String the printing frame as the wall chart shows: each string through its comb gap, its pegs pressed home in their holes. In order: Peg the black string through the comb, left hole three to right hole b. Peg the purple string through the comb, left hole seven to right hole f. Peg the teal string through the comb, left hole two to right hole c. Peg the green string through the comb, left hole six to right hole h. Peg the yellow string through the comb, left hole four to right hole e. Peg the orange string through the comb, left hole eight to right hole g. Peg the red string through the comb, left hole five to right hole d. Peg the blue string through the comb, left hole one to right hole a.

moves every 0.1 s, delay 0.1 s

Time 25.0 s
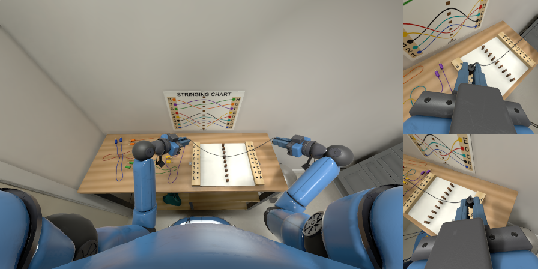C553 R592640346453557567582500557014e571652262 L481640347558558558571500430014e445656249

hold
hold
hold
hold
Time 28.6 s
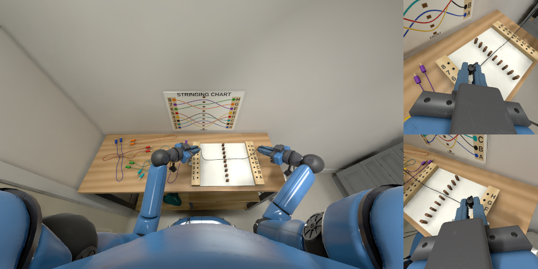C553 R572663344447558562576500565014e556656248 L502664345566558548559501419014e445656243

R470530475500489500500 L531530485500519499500
R486532469500488500500 L516532480500522500500
R508525467500487500500 L494524478500523500500
R526514469500488500500 L475514479499522500500
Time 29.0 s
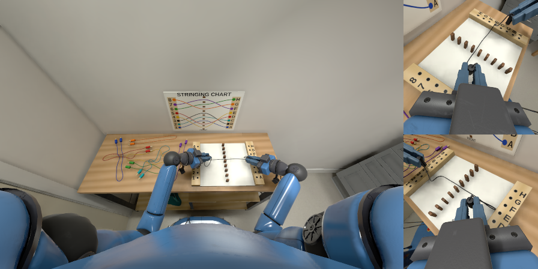C553 R564675333438557553565500576014e550656242 L510676338577557529535500406014e445656245

R535506481500492500500 L467506486499516500500
R535504493500495500500 L467504493500509500500
R524509498 L477509497
R511514498499499499500 L489513499500502501500
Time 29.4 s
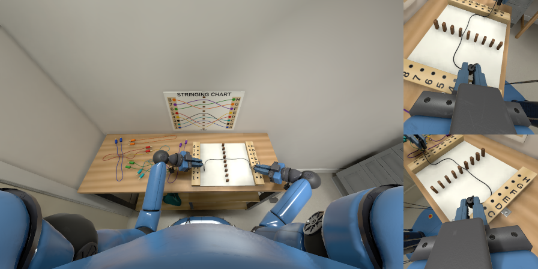C553 R578679325432557546556500583014e557656248 L495680333581557513515500401014e445656246

R503509498499499499500 L496509499
R501502499 L498503500
hold
hold
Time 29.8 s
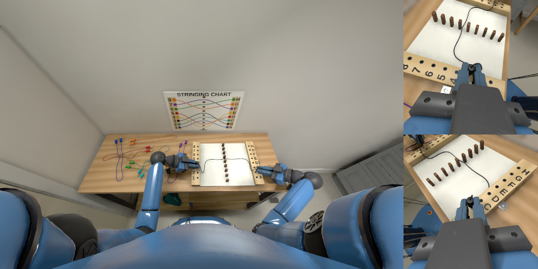C553 R579682325432558545555500583014e558656248 L495682333581557512514500401014e445656246

R500501500500500501500 L500501500
R500503500 L499503500
R500504500 L499505500499500499500
R499505500 L500506500
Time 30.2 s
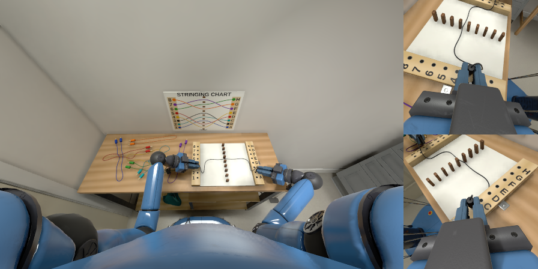C553 R579683325431557545555500583014e558656248 L494683333581557512514500401014e445656246

R499505500 L500505500
R500505500 L500504500
hold
hold
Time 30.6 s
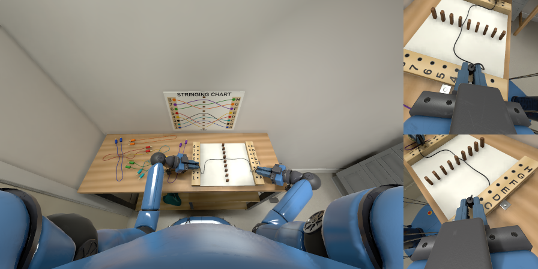C553 R579685325431557545555500583014e558656248 L494685333582557511514499401014e445656246

hold
R501502500 L500502500500499501500
R501504500 L500505500
R501506500499500499500 L500507500500500501500
